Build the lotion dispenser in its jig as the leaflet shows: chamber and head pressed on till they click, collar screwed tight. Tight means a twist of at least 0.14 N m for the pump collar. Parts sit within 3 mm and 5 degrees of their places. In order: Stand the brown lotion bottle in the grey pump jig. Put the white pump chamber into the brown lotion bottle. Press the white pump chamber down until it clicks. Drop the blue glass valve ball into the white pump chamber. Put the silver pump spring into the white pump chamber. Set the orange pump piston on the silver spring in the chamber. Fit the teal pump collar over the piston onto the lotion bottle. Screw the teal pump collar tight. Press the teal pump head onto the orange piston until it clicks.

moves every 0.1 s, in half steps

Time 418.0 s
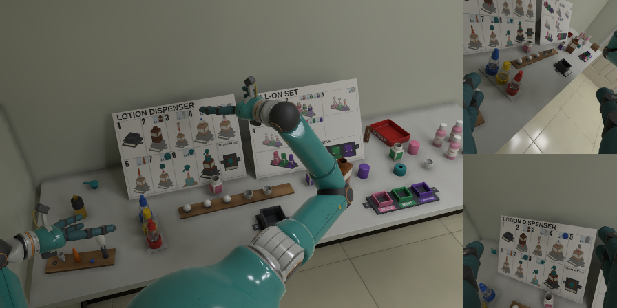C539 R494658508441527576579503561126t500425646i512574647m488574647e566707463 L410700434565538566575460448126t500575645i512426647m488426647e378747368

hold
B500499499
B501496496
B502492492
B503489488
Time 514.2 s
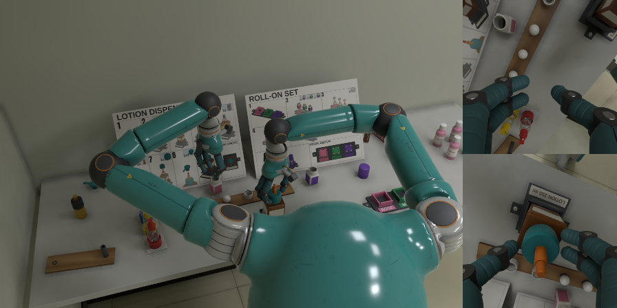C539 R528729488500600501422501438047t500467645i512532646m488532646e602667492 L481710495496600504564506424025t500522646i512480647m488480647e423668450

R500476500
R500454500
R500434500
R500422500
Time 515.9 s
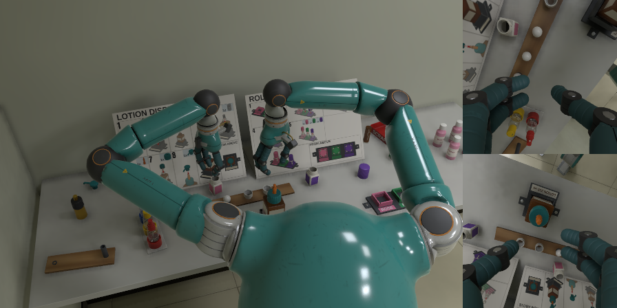C539 R526700489500600501418501442047t500467645i512532646m488532646e600652485 L479710498496600505560506420025t500522646i512480647m488480647e420668455

B498530466
B498533464
B498533463
B498532465
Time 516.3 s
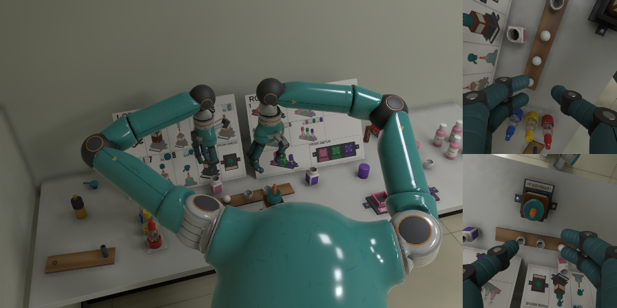C539 R522700491501600501413501451047t500467645i512532646m488532646e596652479 L477710505497600505551506414025t500522646i512480647m488480647e413668468

B499529468
B499524473
B499518479
B499512487
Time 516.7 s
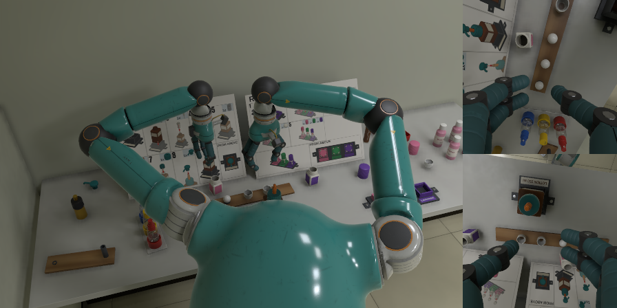C539 R520700492501600501409501458047t500467645i512532646m488532646e592652475 L475710510497600505545506411025t500522646i512480647m488480647e409668479

B500505494
hold
hold
hold
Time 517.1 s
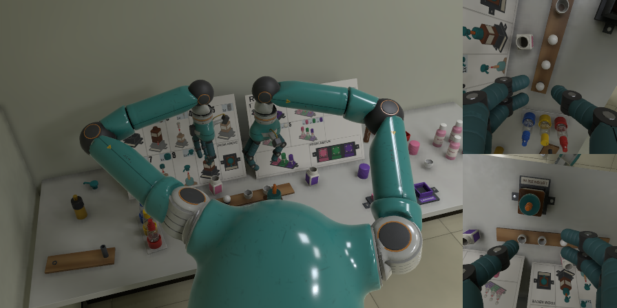C539 R520700493501600501409501459047t500467645i512532646m488532646e591652474 L476710511497600505544506410025t500522646i512480647m488480647e409668481

hold
hold
hold
hold
R525496500500502500500 L472504500500502500500t500507500i500492500m500492500
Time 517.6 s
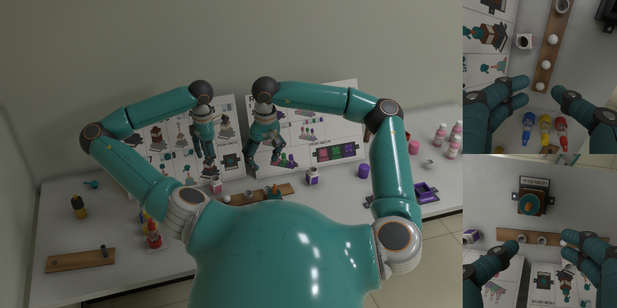C539 R520700493501600501409501459047t500467645i512532646m488532646e591652474 L476710511497600505544506410025t500522646i512480647m488480647e409668481

R552490499500506500500 L438510500499504501500
R574486497500510500500 L415512500499506501500
R588484497500510500500 L404512500499508501500
R595484499500510500500 L398512500499508501500
